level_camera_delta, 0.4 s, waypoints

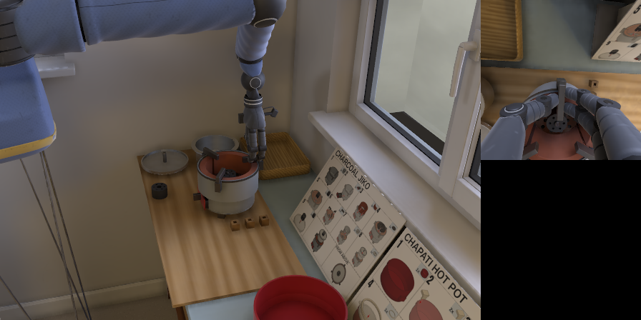R 53 890 1589, 3 100 -7, 27 -8 -96, 6, tips 0 -14 176, 15 14 178, -15 14 177. Camera 1847, 0 50 87, 100 -1 0

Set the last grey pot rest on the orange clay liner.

R499496500500500500508t500495501i500505500m500505500
